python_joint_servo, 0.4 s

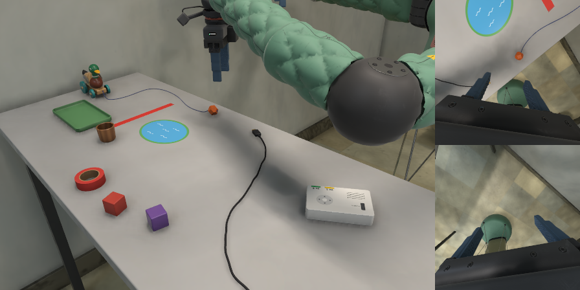R joints 89 65 -57 126 -71 115 -114, 553 -327 1036, 0 0 -100, 0 -100 0, 110. L joints 92 34 -77 102 95 -103 55, 754 75 937, 0 1 -100, -25 -97 0, 70. Torso joints 460. Camera 739 968 1239, 4 -86 -50, -100 -1 -6
right.servo_j([1.552, 1.130, -0.999, 2.207, -1.232, 2.011, -1.991])
right.gripper.move(0.110)
left.servo_j([1.609, 0.597, -1.351, 1.789, 1.651, -1.801, 0.955])
left.gripper.move(0.070)
torso.move(0.460)

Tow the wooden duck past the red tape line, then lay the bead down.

right.servo_j([1.555, 1.127, -0.999, 2.208, -1.229, 2.013, -1.987])
left.servo_j([1.577, 0.527, -1.389, 1.713, 1.594, -1.746, 0.735])
left.gripper.move(0.060)
